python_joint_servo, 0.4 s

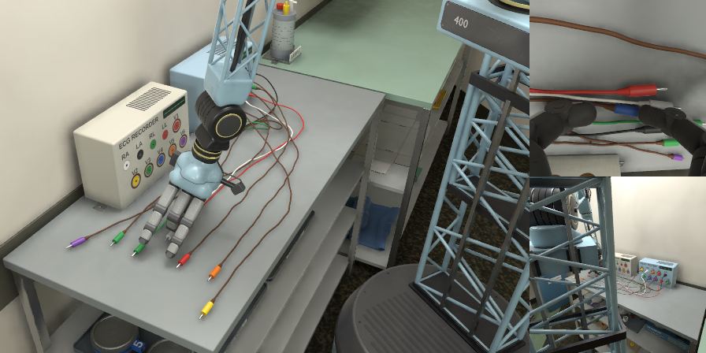R joints 12 69 -5 100 -12 -7 -45, 728 -217 10, 29 -13 -95, 71 69 12, 44, tips 0 -35 157, 30 125 157, 0 32 160, -30 124 157. Torso joints 756. Base. Camera 1052 678 790, -42 -70 -57, -87 49 4
arm.servo_j([0.218, 1.206, -0.095, 1.740, -0.212, -0.125, -0.777])
arm.gripper.move(0.044)
arm.move_thumb(0.000, -0.035, 0.157)
arm.move_index(0.030, 0.125, 0.157)
arm.move_middle(0.000, 0.032, 0.160)
arm.move_ring(-0.030, 0.124, 0.157)
torso.move(0.756)
base.move(0.000, 0.000, 0.000)

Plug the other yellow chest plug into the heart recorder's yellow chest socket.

arm.servo_j([0.177, 1.231, -0.090, 1.651, -0.191, -0.060, -0.755])
arm.gripper.move(0.046)
arm.move_thumb(0.000, -0.035, 0.158)
arm.move_middle(0.000, 0.033, 0.160)
arm.move_ring(-0.030, 0.125, 0.157)
